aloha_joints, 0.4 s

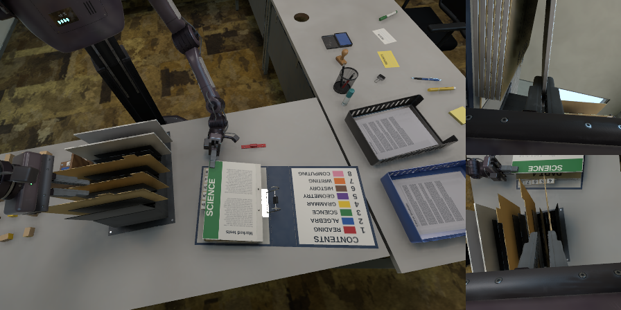R joints 114 24 -125 56 -63 52 67, 647 -169 1149, 1 41 -91, 89 -41 -17, 13. L joints 14 18 -25 47 -18 42 -70, 608 145 820, 81 -58 1, 9 14 99, 4. Torso joints 818. Base. Camera 982 62 1616, -41 20 -89, 52 85 -5
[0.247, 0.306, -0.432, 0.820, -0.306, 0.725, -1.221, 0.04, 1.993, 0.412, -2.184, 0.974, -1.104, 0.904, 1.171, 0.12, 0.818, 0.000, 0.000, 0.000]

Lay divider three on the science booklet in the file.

[0.251, 0.303, -0.436, 0.807, -0.302, 0.741, -1.227, 0.00, 1.975, 0.418, -2.280, 0.938, -1.136, 0.927, 1.011, 0.12, 0.819, 0.000, 0.000, 0.000]
